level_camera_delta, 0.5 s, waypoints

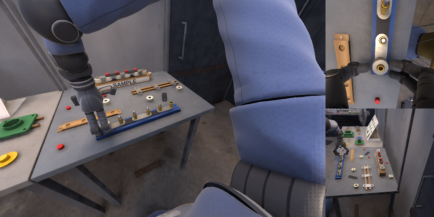R -241 342 301, 1 100 -2, 45 -2 -89, 45, tips 0 -34 158, 15 33 160, -15 33 160. Base. Camera 384, 0 64 77, 100 0 0

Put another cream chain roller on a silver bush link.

R458457547500500500501t500499500i500500500m500500500 B500500500
